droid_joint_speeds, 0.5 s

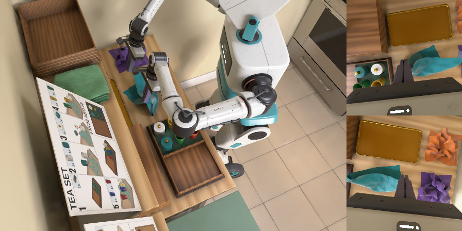R joints 112 27 -121 90 100 -58 38, 569 -122 133, 27 10 -96, 35 -94 0, 2. L joints 93 21 -91 100 -104 92 -81, 494 67 135, 27 10 -96, 35 -94 0, 2. Torso joints 288. Base. Camera 435 778 1230, -5 -49 -87, -100 6 3

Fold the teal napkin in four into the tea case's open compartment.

[0.22, 0.14, 0.01, 0.25, -0.18, 0.13, 0.20, 0.98, 0.21, -0.03, 0.02, 0.15, -0.10, 0.15, 0.12, 0.98, -0.001, 0.000, 0.000, 0.000]
